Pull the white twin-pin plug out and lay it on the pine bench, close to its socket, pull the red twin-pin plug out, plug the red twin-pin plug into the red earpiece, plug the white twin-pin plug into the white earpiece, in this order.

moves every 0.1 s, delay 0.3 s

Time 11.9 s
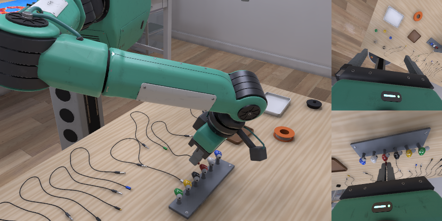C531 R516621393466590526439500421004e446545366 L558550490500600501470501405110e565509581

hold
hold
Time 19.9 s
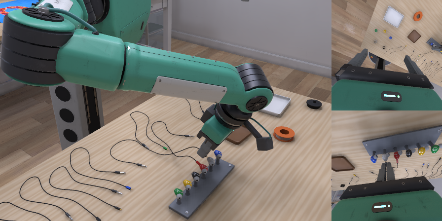C531 R521621399468591525439500421004e452543366 L558550490500600501470501405110e565510581

R502501499
hold
hold
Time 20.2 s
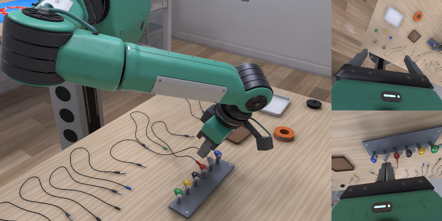C531 R521621399468591525439500421004e452543366 L558550490500600501470501405110e565510581

hold
R503501498
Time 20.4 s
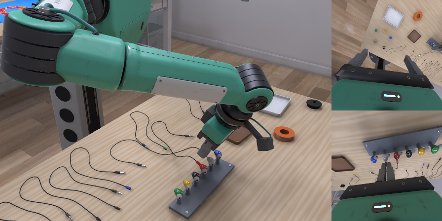C531 R521621399468591525439500421004e452543367 L558550490500600501470501405110e565510581

R504502497499500499500
R504503497496500496500
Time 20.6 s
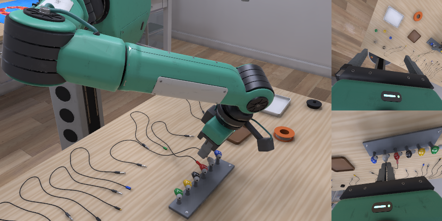C531 R521621399468591525439500421004e452543367 L558550490500600501470501405110e565510581

R504503497494500493500
R503501498498500497500
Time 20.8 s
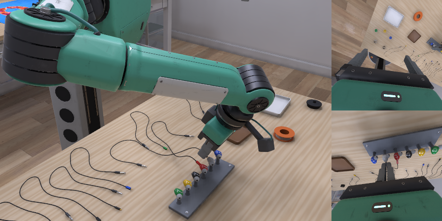C531 R521621399467591525439500421004e453543367 L557550490500600501470501405110e565510581

R503500498501501501500
R503500498501501501500
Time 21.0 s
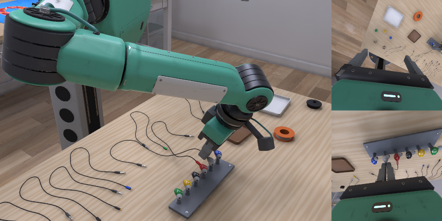C531 R522622398470593523439499421004e452543367 L558550490500600501470501405110e565510581

hold
hold
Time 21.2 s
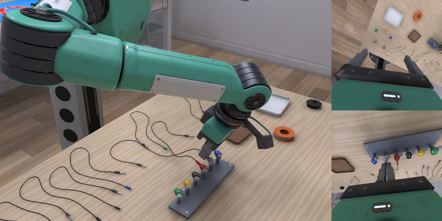C531 R522622398470593523439500421004e451543366 L557550490500600501470501405110e565510581

R501500500
R499499501
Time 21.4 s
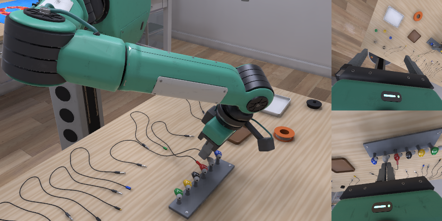C531 R522622398469592524439500421004e452544367 L558550490500600501470501405110e565510581

hold
hold
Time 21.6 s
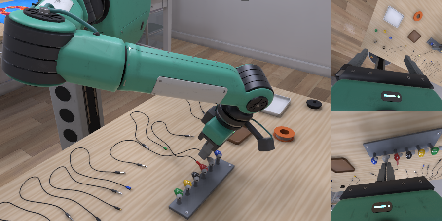C531 R522622398469592524439500421004e452544367 L558550490500600501470501405110e565510581

R499499501
hold
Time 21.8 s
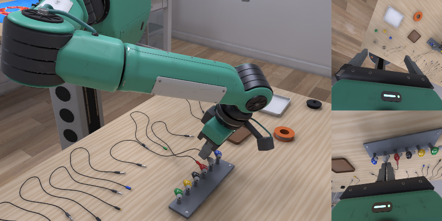C531 R522622398470592524439500421004e451544366 L558551490500600501470501405110e565510581

hold
hold
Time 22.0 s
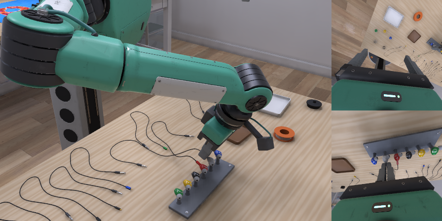C531 R522622398470592524439500421004e451544366 L558550490500600501470501405110e565510581

hold
R498499501
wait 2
R498499501500500501511
hold
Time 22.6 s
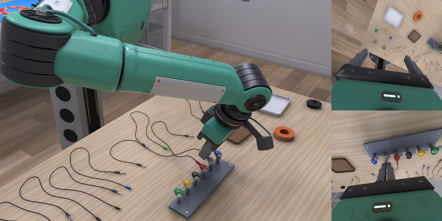C531 R522622398470593524439500421004e451544366 L558550490500600501470501405110e565510581

hold
hold
R500495501
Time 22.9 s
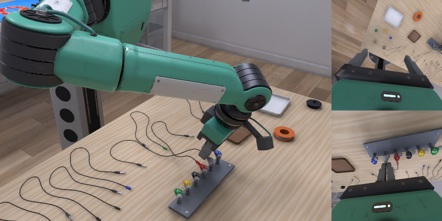C531 R522622398470592524439500421011e451544366 L558550490500600501470501405110e565510581

R502488500e504493501
R504478498500500500515
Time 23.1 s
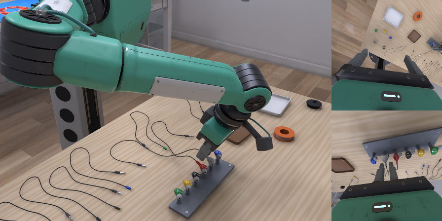C531 R521622398470592524439500421015e451544366 L558550490500600501470501405110e565510581

R506467496
R506460495499500499525
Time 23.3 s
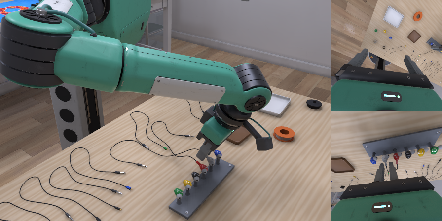C531 R521621398470592524439500421015e451543366 L558550490500600501470501405110e565510581

R505454496498500497500
R503458498497500497500
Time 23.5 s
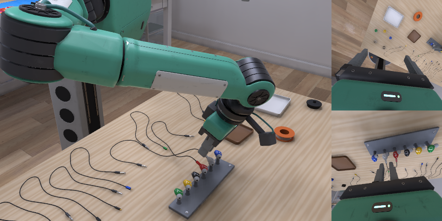C531 R523617398470592524439500421024e451541366 L558550490500600501470501405110e565509581

R502469499498500498500e501488502
R501481500499499499500e501493501
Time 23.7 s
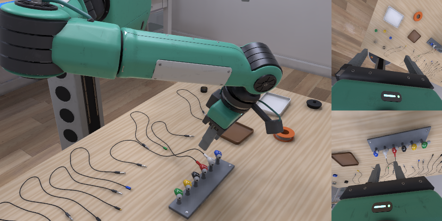C531 R524609396470593523439500421049e451539367 L558551490500600501470501405110e565509581

Re503496501
hold
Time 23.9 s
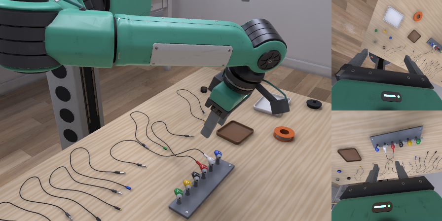C531 R525598395473594521438500421049e449536367 L558550490500600501470501405110e565509581

hold
hold
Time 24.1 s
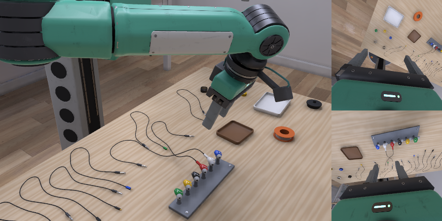C531 R526595395474594521439500421049e449535367 L558550490500600501470501405110e565509581

hold
hold
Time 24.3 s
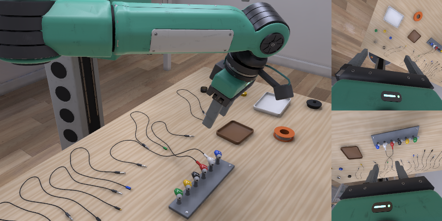C531 R526595395473594520439500421049e449535367 L558551490500600501470501405110e565509581

hold
hold
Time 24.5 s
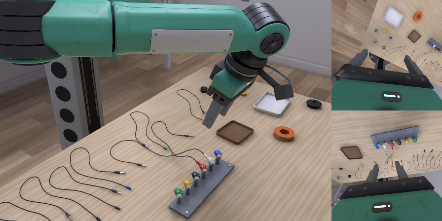C531 R525595395473594520439500421049e449535367 L558550490500600501470501405110e565509581

hold
hold
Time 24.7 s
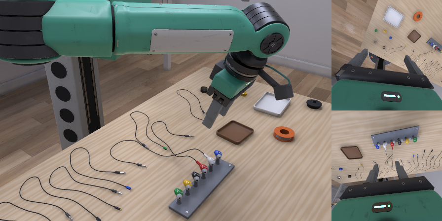C531 R525595395473594520439500421049e449535367 L558550490500600501470501405110e565509581

hold
hold
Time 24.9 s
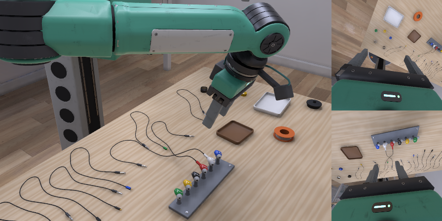C531 R525595395473594520439500421049e449535367 L558550490500600501470501405110e565509581

hold
